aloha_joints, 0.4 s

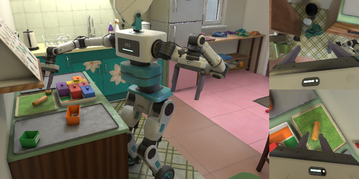R joints 70 70 -72 92 -95 60 -11, 573 -382 97, 45 20 -87, 52 -85 8, 48. L joints 126 122 -84 129 -84 115 -173, 225 499 221, 26 0 -97, 0 -100 0, 128. Torso joints 336. Base. Camera 1091 1087 675, -62 -68 -39, -73 68 -2
[2.198, 2.129, -1.473, 2.244, -1.464, 2.008, -3.012, 1.00, 1.226, 1.218, -1.252, 1.614, -1.664, 1.050, -0.200, 0.37, 0.336, 0.000, 0.000, 0.000]

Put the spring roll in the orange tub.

[2.198, 2.129, -1.473, 2.244, -1.464, 2.008, -3.011, 1.00, 1.227, 1.158, -1.235, 1.463, -1.596, 1.061, -0.220, 0.37, 0.336, 0.000, 0.000, 0.000]
